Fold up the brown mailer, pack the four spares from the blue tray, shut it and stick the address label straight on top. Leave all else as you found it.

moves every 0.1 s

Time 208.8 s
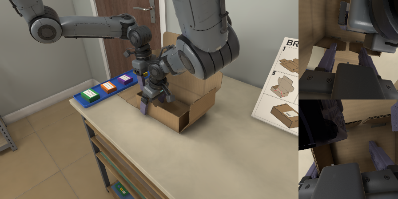C534 R491639437480595525572497569093e524542351 L490623451507600495427502432054e411545433

R510486488497501501500
R518464478496501500500
R523451474495500498500
R525451472494501497468e519498479 L501507499499500501500
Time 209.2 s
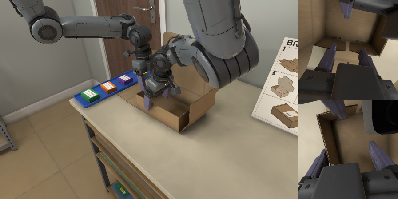C534 R496629430481596522573499568093e530543341 L490623451507600495427502432054e411545433

R528453473494506498500 L500507499
R532455472494512499500
R533457473495519502500e523491488
R536459474495525504500e544478489
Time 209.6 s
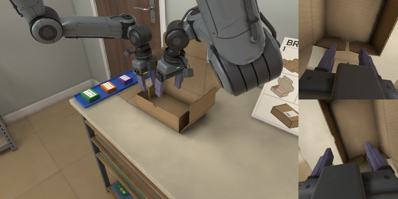C534 R508608419485597517581503558077e538541334 L490623451507600495427501432054e411545433

R541465471495528506500e553470482 L500506499
R542473469496530509500e553465469 L500505500
R544485466496532513500e548460456
R545493466497533515500e537460447
